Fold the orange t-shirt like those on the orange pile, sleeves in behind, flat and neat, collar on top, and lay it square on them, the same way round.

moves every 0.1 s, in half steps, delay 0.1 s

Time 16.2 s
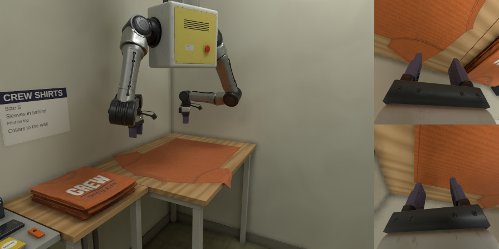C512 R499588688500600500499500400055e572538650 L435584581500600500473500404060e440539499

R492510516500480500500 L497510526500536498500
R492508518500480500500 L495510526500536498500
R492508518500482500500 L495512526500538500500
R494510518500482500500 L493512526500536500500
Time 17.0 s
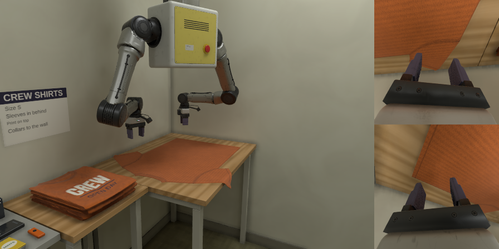C512 R496593696500600500526500403055e569536659 L432589592500600500428500431060e426541510

R492510516500482500500 L492512522500534500500
L496508512500522500500
R498502502500496500500
hold
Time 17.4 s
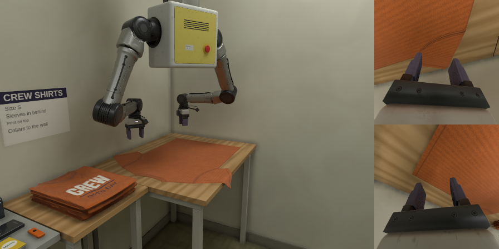C512 R495594698500600500535500406055e567535662 L431591595500600500415499447060e421542514

hold
R498506506500492500500 L496506510502514498500
R496510512500486500500 L494512518502528498500
R492512516500482500500 L491516524500536500500
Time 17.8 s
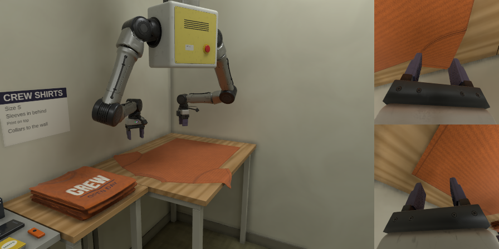C512 R495595699500600500539500408055e567535662 L430592596500600500412501452060e420541515

R492512516500482502500 L491516524500536500500
R492514516500482500500 L490516522500536500500
R492514514500482500500 L490514520500536500500
R490512514500480500500 L490514520500536500500
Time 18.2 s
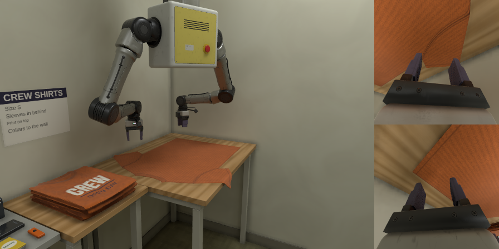C512 R493598702500600500550500413055e565535665 L428595601500600500403500477060e414541520

R494512514500480500500 L488516520500536500500
R494514516500482500500 L488518518500538500500
R492514514500482500500 L488516518500538500500
R490514512500482500500 L488516518500536500500
